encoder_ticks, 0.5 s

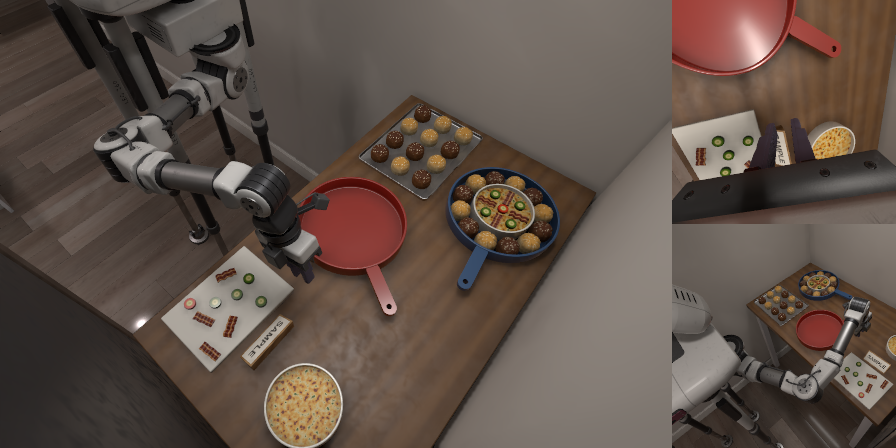R joints 74 99 -74 90 -85 92 -77, 765 -254 144, 25 2 -97, 97 7 25, 21. Torso joints 573. Camera 1032 -456 830, -36 40 -84, 75 66 0
2890,3170,1204,3068,1084,3090,1177,21,573

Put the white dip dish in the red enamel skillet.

2823,3141,1133,2844,983,2998,1238,21,573
